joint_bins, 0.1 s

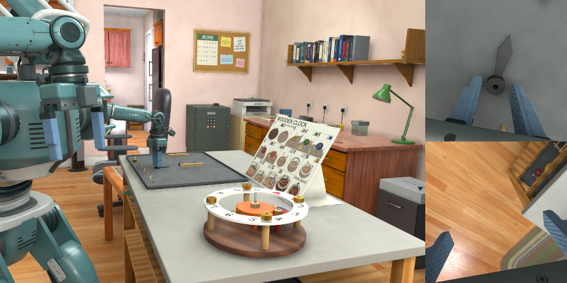R joints 140 51 -110 119 -60 91 -117, 363 -199 283, 12 0 -99, 0 100 0, 110. L joints 93 137 -101 91 -93 81 8, 31 679 28, -1 0 -100, 80 -61 0, 35. Torso joints 325. Base. Camera 845 -752 424, -35 92 -17, 93 36 3

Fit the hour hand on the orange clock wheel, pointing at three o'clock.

128 128 128 128 128 128 128 255 128 128 126 128 128 127 128 81 128 128 128 128
